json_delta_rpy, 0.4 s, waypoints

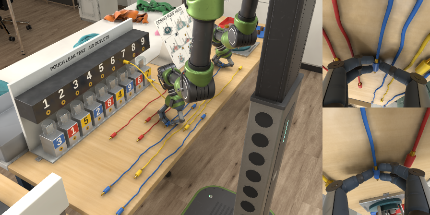R 320 -553 3, 14 -30 -94, 99 2 14, 9, tips 0 -13 129, 12 13 131, -12 13 131. L 307 60 3, 13 31 -94, -99 0 -13, 9, tips 0 14 129, 12 -13 131, -12 -13 131. Base. Camera -337 1098 971, 45 -68 -58, -85 -53 -2

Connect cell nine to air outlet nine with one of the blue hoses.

{"right": {"position": {"x": 1.7, "y": 1.1, "z": -2.0}, "rotation": {"roll": 0.1, "pitch": -0.1, "yaw": 0.0}, "grip": 0.00, "thumb": {"thumb_x": 0.0, "thumb_y": 21.2, "thumb_z": -18.3}, "index": {"index_x": 0.0, "index_y": -18.0, "index_z": -11.7}, "middle": {"middle_x": 0.0, "middle_y": -17.6, "middle_z": -11.7}}, "left": {"position": {"x": -0.1, "y": 0.3, "z": -1.7}, "rotation": {"roll": 0.1, "pitch": -0.1, "yaw": 0.0}, "grip": 0.00, "thumb": {"thumb_x": 0.0, "thumb_y": -22.5, "thumb_z": -19.4}, "index": {"index_x": 0.0, "index_y": 18.8, "index_z": -12.9}, "middle": {"middle_x": 0.0, "middle_y": 19.5, "middle_z": -13.6}}, "base": {"forward": 0.6, "left": -0.1, "turn_left": 0.0}}
